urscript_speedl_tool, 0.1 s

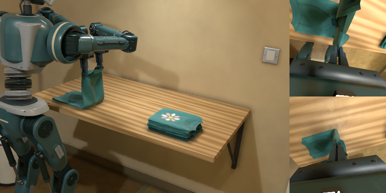R -220 526 1875, 12 99 -7, 86 -14 -49, 4. L -284 529 1752, 13 99 -6, 86 -14 -48, 6. Base. Camera 1544, 2 35 94, 100 -7 0

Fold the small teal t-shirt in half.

speedl(in_tool([-0.004, -0.020, -0.002, 0.00, 0.00, 0.00]), a=5) # right
rq_move(241) # right
speedl(in_tool([-0.002, -0.019, -0.002, 0.00, 0.00, 0.00]), a=5) # left
rq_move(240) # left
set_base([0.000, 0.000, 0.00])
